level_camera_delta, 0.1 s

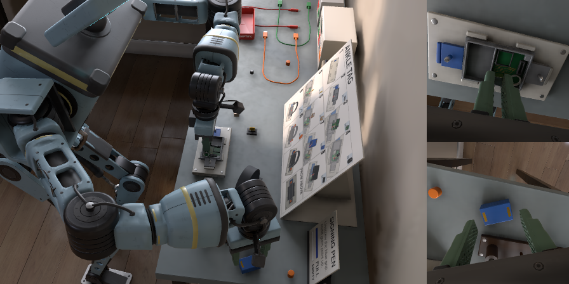R 79 998 552, 0 100 0, -95 0 -30, 58. L -22 1017 908, 0 100 -1, -13 -1 -99, 11. Base. Camera 1054, 0 74 67, 100 0 0

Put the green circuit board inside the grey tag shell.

R500500500 L500500500500500500515 B500500500
